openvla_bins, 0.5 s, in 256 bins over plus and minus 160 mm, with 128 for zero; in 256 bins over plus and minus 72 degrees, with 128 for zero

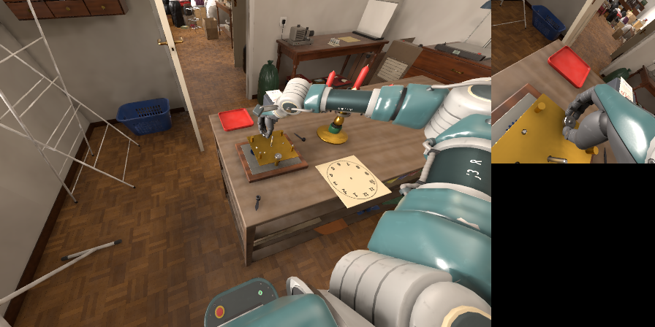R 79 -123 651, 1 65 76, -41 -70 59, 18, tips 15 30 124, 24 61 126, 6 63 125, -10 43 56, -22 41 51. Base. Head -20 50. Camera 1353, 0 -64 -77

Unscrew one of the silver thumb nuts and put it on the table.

127 128 128 128 127 127 69 128 118 130 129 136 129 128 135 129 128 128 128 128 128 128 128 128 128 128 128
